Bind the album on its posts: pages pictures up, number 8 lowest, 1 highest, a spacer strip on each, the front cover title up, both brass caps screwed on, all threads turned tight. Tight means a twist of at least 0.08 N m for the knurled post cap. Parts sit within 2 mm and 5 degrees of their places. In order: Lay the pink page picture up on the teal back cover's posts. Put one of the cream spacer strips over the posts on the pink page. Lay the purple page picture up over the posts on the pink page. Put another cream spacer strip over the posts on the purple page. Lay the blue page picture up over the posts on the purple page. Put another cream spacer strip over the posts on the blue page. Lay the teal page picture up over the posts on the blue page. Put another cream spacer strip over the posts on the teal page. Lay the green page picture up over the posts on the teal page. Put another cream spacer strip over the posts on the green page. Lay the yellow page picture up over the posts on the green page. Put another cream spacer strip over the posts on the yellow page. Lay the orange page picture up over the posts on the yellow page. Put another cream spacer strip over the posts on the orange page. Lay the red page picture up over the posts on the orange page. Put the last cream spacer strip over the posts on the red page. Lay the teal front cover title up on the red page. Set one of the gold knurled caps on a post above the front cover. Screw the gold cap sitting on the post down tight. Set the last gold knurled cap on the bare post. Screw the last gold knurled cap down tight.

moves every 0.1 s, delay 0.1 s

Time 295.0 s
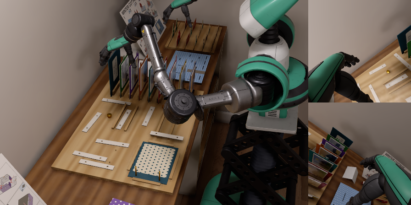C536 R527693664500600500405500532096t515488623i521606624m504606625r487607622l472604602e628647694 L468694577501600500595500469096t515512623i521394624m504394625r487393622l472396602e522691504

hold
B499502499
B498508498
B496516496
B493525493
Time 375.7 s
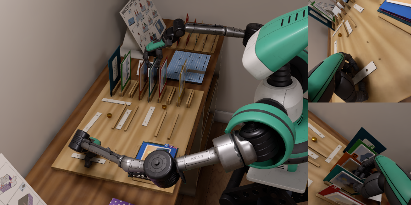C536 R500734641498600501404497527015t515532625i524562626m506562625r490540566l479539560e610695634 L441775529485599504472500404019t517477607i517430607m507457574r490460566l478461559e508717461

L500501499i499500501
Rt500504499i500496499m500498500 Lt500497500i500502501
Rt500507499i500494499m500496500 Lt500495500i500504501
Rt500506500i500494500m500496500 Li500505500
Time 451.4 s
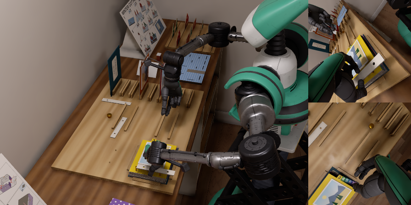C536 R511743564481572433519570569014t515532624i524561625m507562626r490540566l479539560e572696641 L500762504470595509473500404009t517470607i518438608m507455563r490457556l478458551e571683440

L500506500
L500505500
L500505500
hold
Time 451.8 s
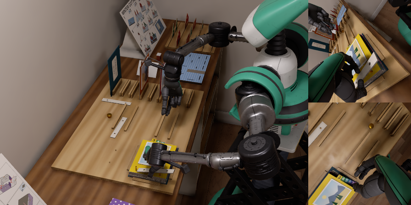C536 R512743564481572433519570569014t515532624i524561625m507562626r490540566l479539560e572696641 L499763504469595509473500404008t517470606i518438607m507455563r490457556l478458551e571683440

hold
L501502500
L501499500
L501495500
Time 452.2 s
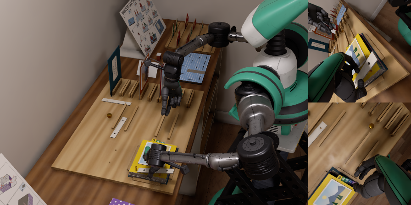C536 R511743564481572433519570569014t515532624i524561625m507562626r490540566l479539560e572696641 L499764504469595509473500404009t517470607i518437608m507455563r490457556l478458551e570684440

L501492500
L500490500
L500490500
L500492500
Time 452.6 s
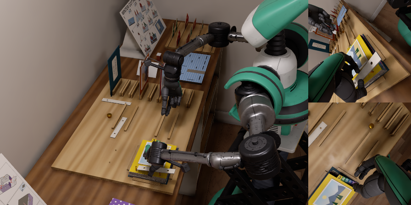C536 R511743564481572433519570569014t515532624i524561625m507562626r490540566l479539560e572696641 L500762504469595509473500404009t517470607i518437608m507455563r490457556l478458551e571683440

L500495500
hold
hold
hold
